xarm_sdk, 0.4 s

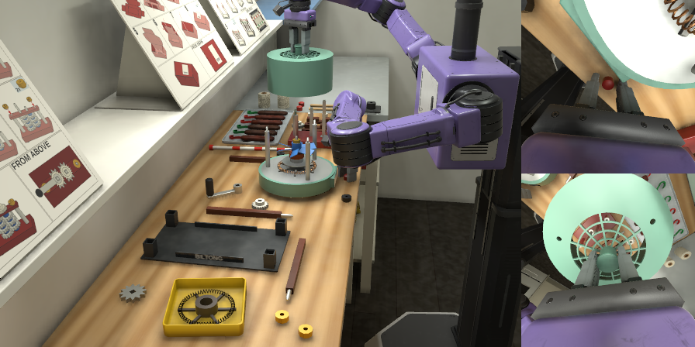R 471 -357 319, 0 0 -100, 79 -62 0, 35. L 333 -37 15, 0 0 -100, 55 -84 0, 33. Base. Camera 467 1473 704, 7 -91 -41, -100 -6 -3
right.set_servo_cartesian([470.6, -356.8, 319.3, 180.0, 0.0, 51.8])
right.set_gripper_position(315)
left.set_servo_cartesian([333.1, -37.5, 14.6, -179.9, 0.0, 33.1])
left.set_gripper_position(296)
base.move(0.0, 0.0, 0.0)

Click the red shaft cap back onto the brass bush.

right.set_servo_cartesian([470.2, -356.4, 320.5, 179.9, 0.0, 51.8])
right.set_gripper_position(225)
left.set_servo_cartesian([332.9, -37.3, 15.3, -180.0, 0.0, 33.1])
left.set_gripper_position(0)
